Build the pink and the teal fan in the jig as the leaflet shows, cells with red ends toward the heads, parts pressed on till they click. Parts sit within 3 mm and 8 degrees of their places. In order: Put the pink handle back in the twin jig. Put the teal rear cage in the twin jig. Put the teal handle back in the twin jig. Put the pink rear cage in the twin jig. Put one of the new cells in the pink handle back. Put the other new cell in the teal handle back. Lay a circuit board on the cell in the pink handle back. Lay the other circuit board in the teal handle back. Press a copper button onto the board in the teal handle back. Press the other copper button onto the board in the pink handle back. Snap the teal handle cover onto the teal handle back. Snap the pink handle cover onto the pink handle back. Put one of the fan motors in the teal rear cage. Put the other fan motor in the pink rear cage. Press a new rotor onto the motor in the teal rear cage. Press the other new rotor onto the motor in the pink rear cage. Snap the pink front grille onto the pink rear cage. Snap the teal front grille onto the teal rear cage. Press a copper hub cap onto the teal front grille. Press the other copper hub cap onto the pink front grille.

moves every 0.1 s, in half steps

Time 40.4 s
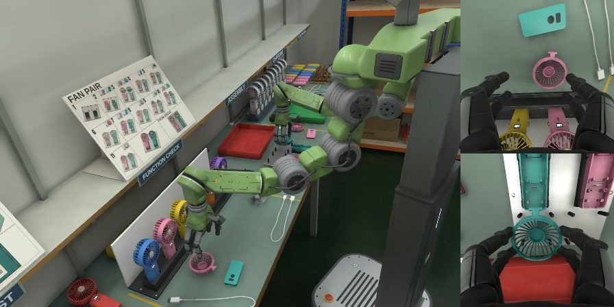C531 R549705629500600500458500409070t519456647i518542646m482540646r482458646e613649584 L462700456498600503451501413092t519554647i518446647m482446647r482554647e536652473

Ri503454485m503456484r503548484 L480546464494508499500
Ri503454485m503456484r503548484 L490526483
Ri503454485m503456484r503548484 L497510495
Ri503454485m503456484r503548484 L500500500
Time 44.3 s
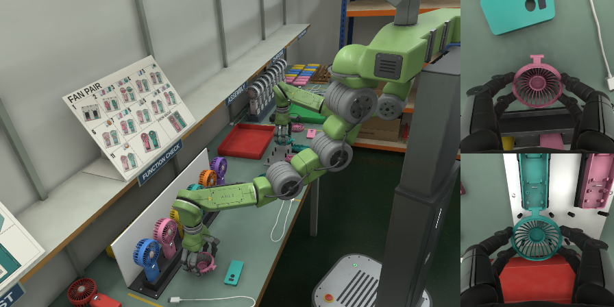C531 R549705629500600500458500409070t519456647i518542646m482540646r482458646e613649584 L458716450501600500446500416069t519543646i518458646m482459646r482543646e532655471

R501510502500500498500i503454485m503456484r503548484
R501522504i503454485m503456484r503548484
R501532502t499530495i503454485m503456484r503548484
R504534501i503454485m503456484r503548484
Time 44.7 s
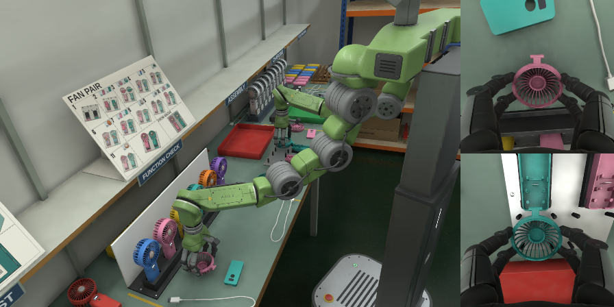C531 R549710629501600500458501409070t519456647i518542646m482540646r482458646e612650585 L458716450501600500446500416069t519543646i518458646m482459646r482543646e532655471

R504534499500500500500i503454485m503456484r503548484
R505532497i503454485m503456484r503548484
R507530497i503454485m503456484r503548484
R509534496i503454485m503456484r503548484
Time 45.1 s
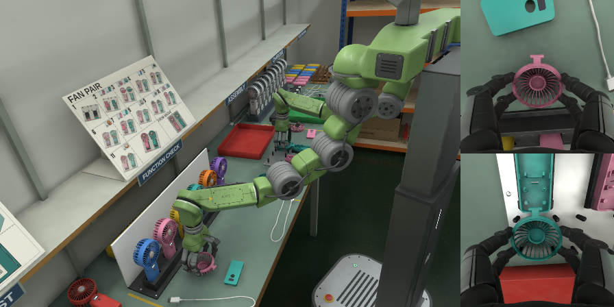C531 R549714629500600501458501409070t519456647i518542646m482539646r482458646e612652584 L458716449501600500446500416069t519543646i518458646m482459646r482543646e532655471

R509534496t500530494m500456485r500547485
R509534496
hold
hold
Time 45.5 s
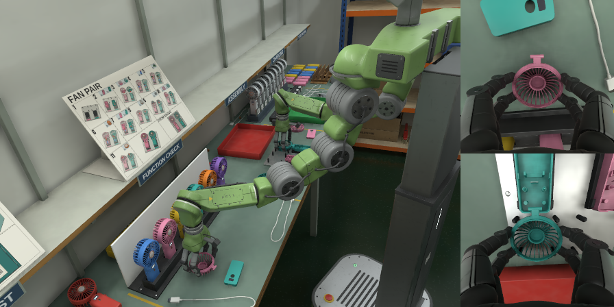C531 R549715629500600501458501409069t519456646i518541646m482539646r482458646e612653584 L458716450501600500446500416069t519543646i518458646m482459646r482543646e532655471

R506514499t499523497i500465492m500466491r500537491 L501488502
R504500501t500508500i500487499m500488499r500513499 L505478503
R504498501t500499500i500500501m500500501r500500501 L512474517500504500500
R504498501t500499500i500501500m500501500r500499500 L522476536500508500500
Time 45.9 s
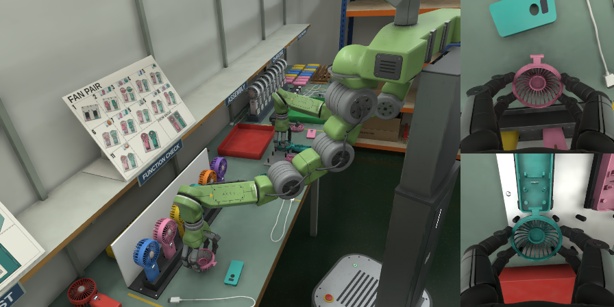C531 R549714629501600500458501409073t519454647i518544646m482541646r482456646e612652585 L459713452501600500444500417069t519543646i518458646m482459646r482543646e533655472

Rt500498500i500501500m500501500r500498500 L538476566502516500500
Rt500498500i500501500m500501500r500498500 L553472590502520500500
Rt500495500i500505500m500506500r500495500 L561468609500522500500
Rt499492500i500510500m500513500r500490500 L565468618500522498500
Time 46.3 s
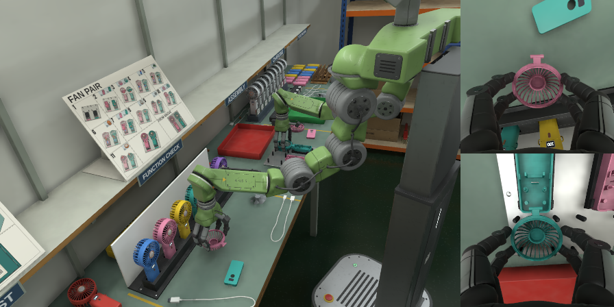C531 R549714629501600500458501409078t519451647i518546646m482543646r482454646e612652585 L468708468500600500435500424069t519543646i518458646m482459646r482543646e543658479

Rt499495500m500513500r500493500 L566474622500520498500
R502496499t499498500i500505500m500507500 L566478622501516496500
R500482498t500501500i500501500m500501500 L565482624499512496500
R504466501 L565486624499508496500e541494534
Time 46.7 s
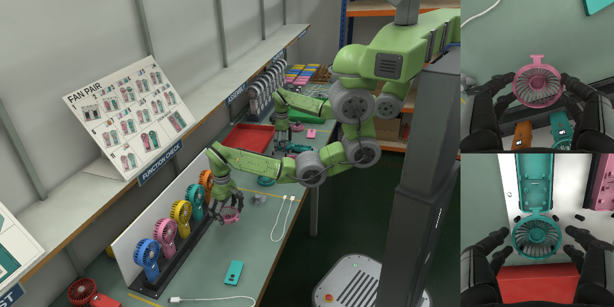C531 R549712629501600500458501409091t518447647i518554646m482554646r482447647e612652584 L482703496501600498426499433069t519543646i518458646m482459646r482543646e555658488

R520452511e500488502 L565492626497504495500e533496532
R544446525m500499500 L564496628497498493500
R578456543 L564500628497492493500
R605472560 L567502627497488493500
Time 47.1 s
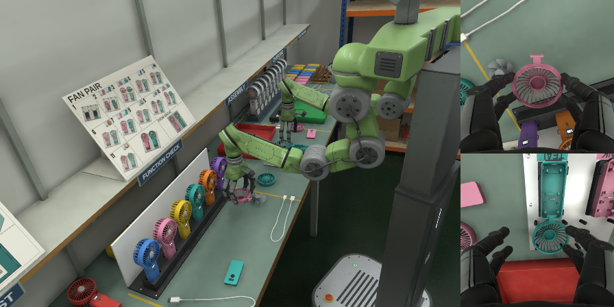C531 R560703635501600501458501409090t519447647i518554646m482553646r482447647e616650585 L495702521504600495428500431069t519543646i518458646m482459646r482543646e561656494

R620496567500500500500e559498510 L567502627497484495500e504490519
R621512570 L567504627497482495500
R611530563 L565504626499478496500
R596538553 L565504626501476496500
